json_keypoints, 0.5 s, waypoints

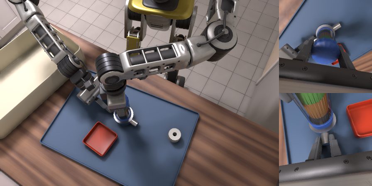R 489 -67 845, 27 70 -66, 93 -36 0, 20. L 509 -14 947, 1 0 -100, 92 39 1, 59. Base. Camera 749 144 1590, -41 -15 -90, -26 96 -4
{"right": {"points": [457.3, -150.7, 924.1, 470.7, -59.4, 844.8, 508.2, -73.7, 844.8]}, "left": {"points": [508.0, -14.2, 1067.4, 545.4, 1.5, 947.8, 472.7, -29.3, 947.1]}, "base": [0.0, 0.0, 0.000]}

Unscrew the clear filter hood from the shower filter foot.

{"right": {"points": [456.9, -150.5, 924.0, 479.8, -62.6, 844.9, 498.5, -69.8, 845.0]}, "left": {"points": [508.7, -14.9, 1068.5, 514.3, 20.5, 948.8, 504.2, -48.5, 948.2]}, "base": [-0.1, 0.0, 0.000]}
